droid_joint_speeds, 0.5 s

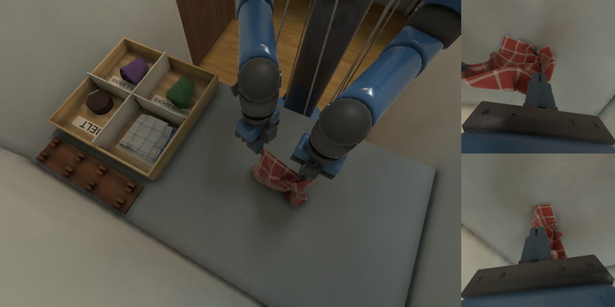R joints -29 4 97 2 -92 -43, 434 -9 181, 10 10 -99, -95 31 -7, 2. L joints -15 0 101 -1 -97 14, 439 127 180, 7 0 -100, 1 100 0, 2. Torso joints 838. Base. Camera 664 74 731, -30 -22 -93, -50 86 -4

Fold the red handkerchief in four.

[0.07, 0.30, -0.59, 0.04, 0.22, -0.08, 1.00, 0.12, 0.27, -0.53, 0.02, 0.19, -0.12, 1.00, 0.000, 0.000, 0.000, 0.000]
